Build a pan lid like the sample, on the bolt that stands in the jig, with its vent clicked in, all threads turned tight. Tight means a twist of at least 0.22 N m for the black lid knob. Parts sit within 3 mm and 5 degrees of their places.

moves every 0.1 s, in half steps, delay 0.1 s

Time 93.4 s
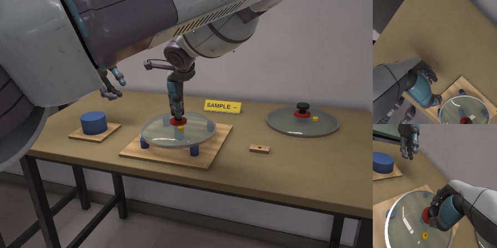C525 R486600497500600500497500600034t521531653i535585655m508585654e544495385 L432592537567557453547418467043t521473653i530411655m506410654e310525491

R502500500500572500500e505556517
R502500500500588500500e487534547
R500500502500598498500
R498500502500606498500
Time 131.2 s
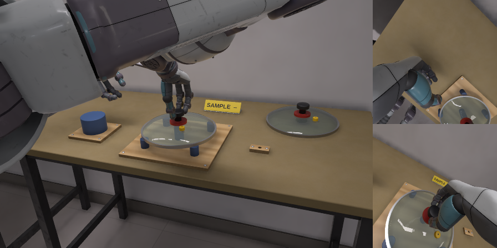C525 R485601498499600500554500584035t520530653i534585654m509585654e541502393 L432592537567557453547418467043t521473653i530411655m506410654e310525491

hold
Rt503518496m499494499
R502500500500504500500
R502500500498530500500e488504525
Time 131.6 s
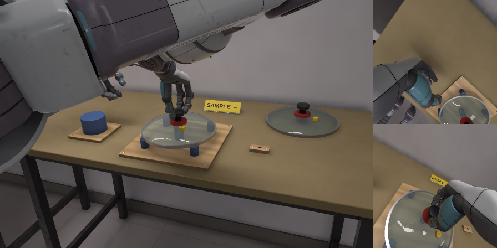C525 R485601498500600501556500583034t521530653i534585654m509585654e541502394 L432592537567557453547418467043t521473653i530411655m506410654e310525491

R502500500498560500500
R502500502498574498500
R500500500498576498500t502516496i499494499
R502500500498576498500t503518496m500494498e459510565
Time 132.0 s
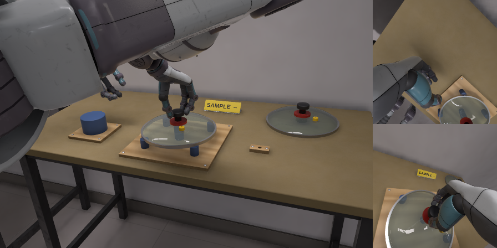C525 R485601498499600501588500547034t520530653i534585654m508585654e534503406 L432592537567557453547418467043t521473653i530411655m506410654e310525491

R502500500498576498500i499494499
R502500500498576498500e463520554
R502500498498574498500t505518496e477560541
R502502500498566500500e492596524
